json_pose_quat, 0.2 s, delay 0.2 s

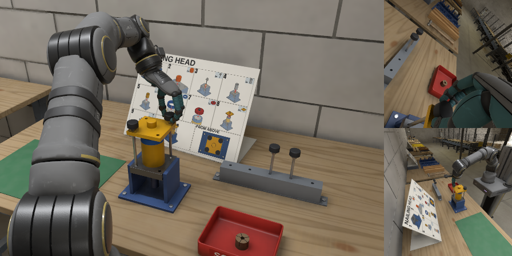R 526 82 223, 0 0 -100, -35 -94 0, 23, tips 13 21 104, 20 57 105, 5 57 106. Base. Camera -177 -264 605, 82 33 -47, 38 -93 0
{"arm": {"position": [0.526, 0.082, 0.223], "rotation": [0.001, -0.984, 0.178, 0.000], "gripper": 0.023, "thumb": [0.013, 0.021, 0.104], "index": [0.020, 0.057, 0.105], "middle": [0.005, 0.057, 0.106]}, "base": [0.000, 0.000, 0.000]}

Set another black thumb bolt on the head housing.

{"arm": {"rotation": [0.002, -0.946, -0.325, 0.001], "gripper": 0.032, "thumb": [0.012, 0.016, 0.104], "index": [0.020, 0.061, 0.105], "middle": [0.005, 0.062, 0.106]}}
